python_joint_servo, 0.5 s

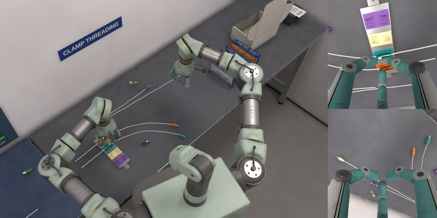R joints 104 37 -100 73 -116 109 72, 601 -278 179, 5 -1 -100, -31 95 -2, 13, tips 0 -14 133, 12 7 133, -13 8 133. L joints 76 27 -73 94 -146 126 146, 524 129 69, 0 0 -100, -60 80 0, 23, tips 0 19 147, 17 -10 146, -17 -10 146. Torso joints 260. Base. Camera -277 267 1368, 53 -27 -81, -44 -90 2
right.servo_j([1.815, 0.649, -1.747, 1.277, -2.021, 1.900, 1.259])
right.gripper.move(0.013)
right.move_thumb(0.000, -0.014, 0.133)
right.move_index(0.012, 0.007, 0.133)
right.move_middle(-0.013, 0.008, 0.133)
left.servo_j([1.334, 0.477, -1.282, 1.635, -2.553, 2.192, 2.544])
left.gripper.move(0.023)
left.move_thumb(0.000, 0.019, 0.147)
left.move_index(0.017, -0.010, 0.146)
left.move_middle(-0.017, -0.010, 0.146)
torso.move(0.260)
base.move(0.000, 0.000, 0.000)

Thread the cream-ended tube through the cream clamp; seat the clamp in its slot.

right.servo_j([1.813, 0.650, -1.747, 1.271, -2.020, 1.898, 1.254])
right.move_middle(-0.012, 0.008, 0.133)
left.servo_j([1.335, 0.473, -1.284, 1.629, -2.554, 2.193, 2.543])
base.move(0.035, -0.071, -0.050)
